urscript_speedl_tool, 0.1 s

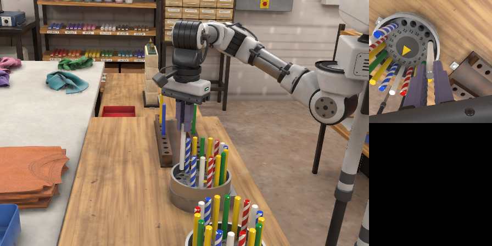R 14 370 908, 0 100 1, -84 -1 54, 10. Base. Camera 555, 2 37 93, 100 -4 0

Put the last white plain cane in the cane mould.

speedl(in_tool([-0.019, -0.002, 0.025, 0.00, 0.00, 0.00]), a=5)
rq_move(254)
set_base([0.000, 0.000, 0.00])
